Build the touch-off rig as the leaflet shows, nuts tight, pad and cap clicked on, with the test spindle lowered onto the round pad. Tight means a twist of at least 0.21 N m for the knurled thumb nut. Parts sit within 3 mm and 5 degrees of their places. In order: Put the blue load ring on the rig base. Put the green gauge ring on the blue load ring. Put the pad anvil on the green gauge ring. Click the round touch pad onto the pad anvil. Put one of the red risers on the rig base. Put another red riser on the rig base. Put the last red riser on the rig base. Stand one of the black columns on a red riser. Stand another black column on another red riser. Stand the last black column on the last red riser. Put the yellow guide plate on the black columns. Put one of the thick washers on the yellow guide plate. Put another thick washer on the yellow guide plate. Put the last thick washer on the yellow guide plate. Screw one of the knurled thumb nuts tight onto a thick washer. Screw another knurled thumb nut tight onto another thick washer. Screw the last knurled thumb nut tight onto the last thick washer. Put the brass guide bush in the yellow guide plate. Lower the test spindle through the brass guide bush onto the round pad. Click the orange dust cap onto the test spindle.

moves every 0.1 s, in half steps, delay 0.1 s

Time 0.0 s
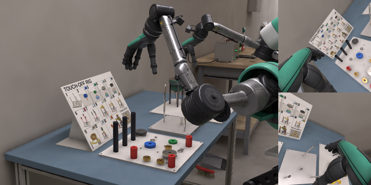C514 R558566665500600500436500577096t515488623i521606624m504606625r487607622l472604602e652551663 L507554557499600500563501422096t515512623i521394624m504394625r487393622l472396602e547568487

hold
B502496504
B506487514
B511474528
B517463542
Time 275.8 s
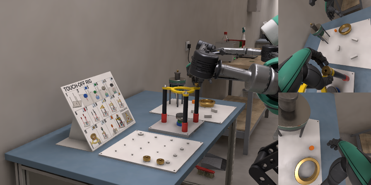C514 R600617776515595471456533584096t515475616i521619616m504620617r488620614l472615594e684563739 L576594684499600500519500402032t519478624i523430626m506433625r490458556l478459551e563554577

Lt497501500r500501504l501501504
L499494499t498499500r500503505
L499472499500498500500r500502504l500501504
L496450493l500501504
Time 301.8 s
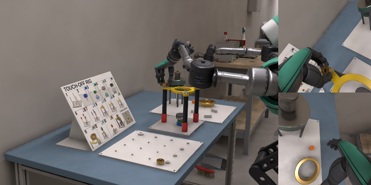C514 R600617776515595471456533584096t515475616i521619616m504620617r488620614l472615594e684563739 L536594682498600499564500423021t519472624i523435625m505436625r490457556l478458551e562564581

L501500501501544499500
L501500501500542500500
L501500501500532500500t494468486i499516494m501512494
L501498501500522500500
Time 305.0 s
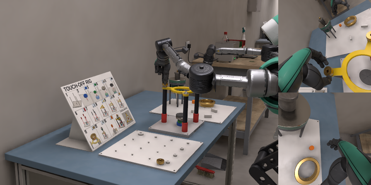C514 R601617776515594471456533584096t515475616i521619616m504620617r488620614l472615594e684563739 L536589682499600502494502400032t516477624i524430625m506430624r490457556l478459551e562569584

L493478416499478499500t498501501r501503505l501501504
L491508394499476499500r500502506l501501506e491508391
L492530392499476499500r500500503
L492542395499476499500r500499503l500501503
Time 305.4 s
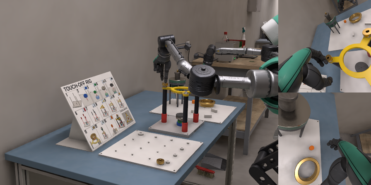C514 R600617776515594471456533584096t515475616i521619616m504620617r488620614l472615594e684563739 L534586665498600501509501400038t515480625i524427625m506427625r490460563l479460557e561568570

L493544397499478499500r500500502
L492542395499478499500l500500501
L492542395499476499500
L492544395499476499500
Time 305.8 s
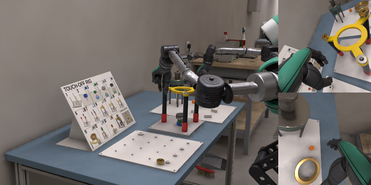C514 R600617776515594471456533584096t515475616i521619616m504620617r488620614l472615594e684563739 L532595644498600501526501403038t515480625i524427625m506427625r490459565l478461559e564572547

L492544395499478499500
L490542396500478500500
L492542398500476500500
L492542398499476499500
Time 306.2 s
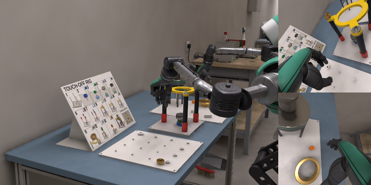C514 R600617776515594471456533584096t515475616i521619616m504620617r488620614l472615594e684563739 L530605622498600501542502409038t515480625i524427625m506427625r490459566l478461559e573575527

L492542395499478499500
L492542395499478499500
L492542395499478499500
L490542396499476499500
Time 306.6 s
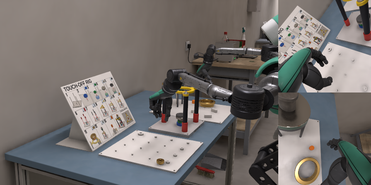C514 R600617776515594471456533584096t515475616i521619616m504620617r488620614l472615594e684563739 L528614601499600500556501417038t515480625i524427625m506427625r490459566l478461559e586572512

L492542398500476500500
L492542398500476500500
L492542398500478500500e556482472
L492538404500480500500
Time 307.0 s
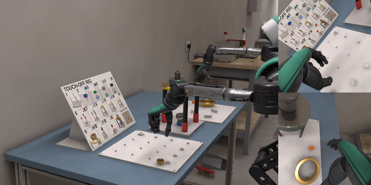C514 R600617776515594471456533584096t515475616i521619616m504620617r488620614l472615594e684563739 L526623580500600500570501428038t515480625i524427625m506427625r490459566l478461559e600566503

L491534415500480500500
L495526436499486499500
L498516460499492499500
L499506482
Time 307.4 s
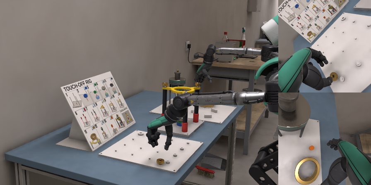C514 R600617776515595471456533584096t515475616i521619616m504620617r488620614l472615594e684563739 L524629564500600501577501437038t515480625i524427625m506427625r490459566l478461559e608563500

hold
hold
L500520500499498501500
L501542499
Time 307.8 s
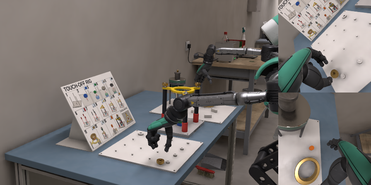C514 R600617776515595471456533584096t515475616i521619616m504620617r488620614l472615594e684563739 L524630563500600500578500438038t515480625i524427625m506427625r490459566l478461559e609563499

L501552499
L500548500
L500540500
L500530500
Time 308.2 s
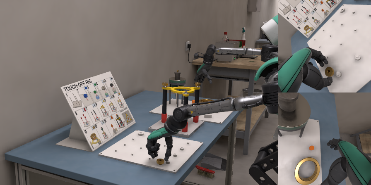C514 R600617776515595471456533584096t515475616i521619616m504620617r488620614l472615594e684563739 L524639563500600500579500438038t515480625i524427625m506427625r490459566l478461559e607564500

L500516500
hold
L501500499
hold
Lt500497500i500502500m500503500
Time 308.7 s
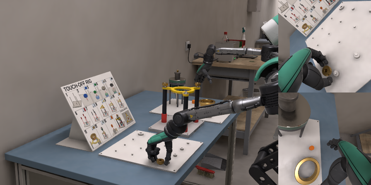C514 R600617776515595471456533584096t515475616i521619616m504620617r488620614l472615594e684563739 L524643563500600500579500438038t515480625i524427625m506427625r490459566l478461559e606565501

Lt500494500i500504500m500505500
Li500504500m500505500
Lt500495500i500504500m500505500
Lt500495500i500504500m500505500
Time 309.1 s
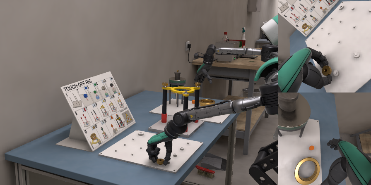C514 R600617776515595471456533584096t515475616i521619616m504620617r488620614l472615594e684563739 L524643562500600500579500438029t515475625i524431625m506431625r490459566l478461559e606565501

Lt500498500i500504500m500505500
Lt500498499i500501500m500501499
Lt500492498i500502499m500502498r500500499l501500499
Lt501487497i499504499m500504498r500500497l501500497
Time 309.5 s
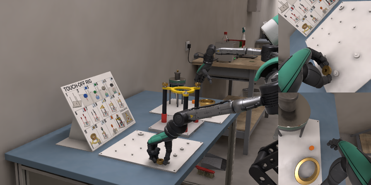C514 R600617776515595471456533584096t515475616i521619616m504620617r488620614l472615594e684563739 L524643562499600500579500438026t515474625i524433626m506434626r490459566l478461559e606565501

Lt501486496i499505498m500506498
Li499506498r500500497l501500497
Lt501488497i499507498m500507498r500500497l501500498
Ll500500498
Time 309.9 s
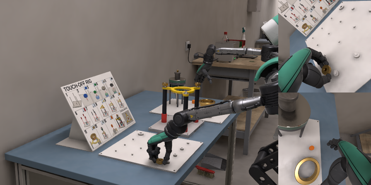C514 R600617776515595471456533584096t515475616i521619616m504620617r488620614l472615594e684563739 L524643562500600500579500438023t515472624i524433625m506434625r490459562l479461556e606565500

Lr500500497l500500498
hold
L500494503500498500500r500499497l500499498
L504474510500496500500
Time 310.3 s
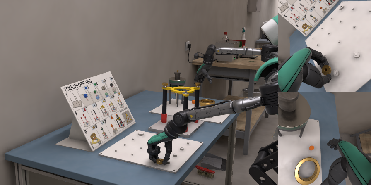C514 R600617776515595471456533584096t515475616i521619616m504620617r488620614l472615594e684563739 L524643562500600500579500438023t515472624i524433625m506434625r490460559l479461554e606565501

L508450523500494500500
L518440549500486500500t501487497r500499498l500499499
L529438574500480500500
L534440589500476500500
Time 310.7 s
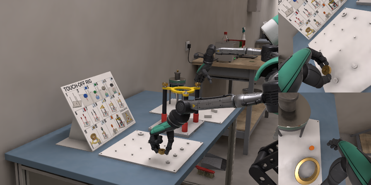C514 R600617776515595471456533584096t515475616i521619616m504620617r488620614l472615594e684563739 L527634570500600500583500444023t515472624i524433625m506434625r490458557l478459552e607564500

L534442592500474500500
L533442590500474500500
L533442590500476500500
L533442590500476500500
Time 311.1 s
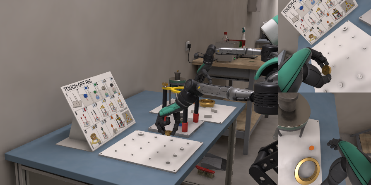C514 R600617776515595471456533584096t515475616i521619616m504620617r488620614l472615594e684563739 L534622588499600499592501460023t515472624i524433625m506434625r490458556l478459552e600566503

L534442592500476500500
L534442592500474500500e409526575
L535442590499474499500e407516591
L534442589499476499500e412508602
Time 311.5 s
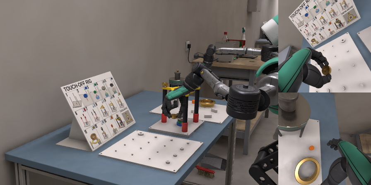C514 R600617776515595471456533584096t515475616i521619616m504620617r488620614l472615594e684563739 L541609606499600500597501478023t515472624i524433625m506434625r490458556l478459552e584573515

L535444590499476499500e417504616
L534444592500476500500e428492625
L534444592499476499500e442466626
L534440592499476499500e460434620
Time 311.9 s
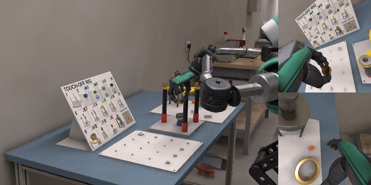C514 R600617776515594471456533584096t515475616i521619616m504620617r488620614l472615594e684563739 L548599622499600500600501493023t515472624i524433625m506434625r490458556l478459552e567573538

L534442589500476500500e477420615
L533450584500476500500e493416606
L529464574500476500500e504422589
L520492547500480500500e508446555
